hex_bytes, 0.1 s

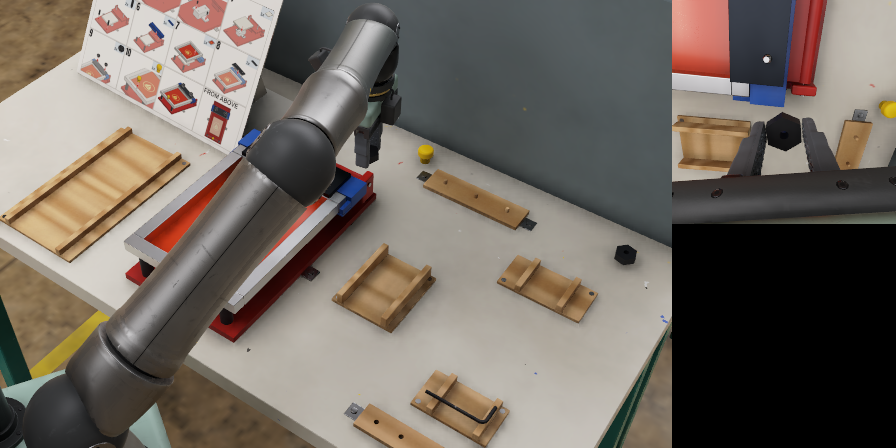R 54 978 1127, 0 100 0, 42 0 91, 35. Base. Camera 1121, 0 71 70, 100 0 0

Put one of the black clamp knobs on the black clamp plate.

92384C7EE7FB7FC5D7C6D800800800
